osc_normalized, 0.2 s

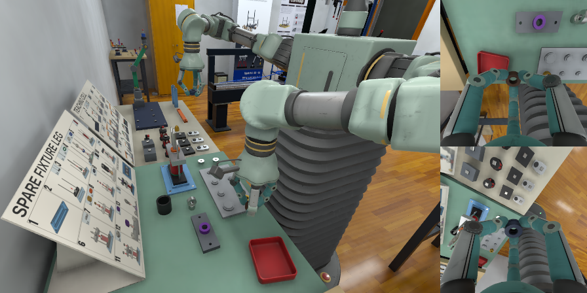R 399 -325 255, 0 0 -100, -100 1 0, 24, tips 0 -20 146, 16 10 145, -18 11 146. L 415 198 142, 0 0 -100, 49 -87 0, 22, tips 0 18 146, 17 -9 146, -17 -10 146. Base. Camera 630 490 505, -35 -79 -51, -92 38 4

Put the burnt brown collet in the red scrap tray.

[-0.001, 0.002, 0.001, 0.000, 0.000, 0.000, 0.88, 0.000, 0.000, 0.000, 0.000, 0.000, 0.000, 0.000, 0.000, 0.000, -0.087, 0.258, -0.090, 0.000, 0.000, 0.000, 0.91, 0.000, 0.000, 0.000, 0.000, 0.000, 0.000, 0.000, 0.000, 0.000, 0.000, 0.000, 0.000]
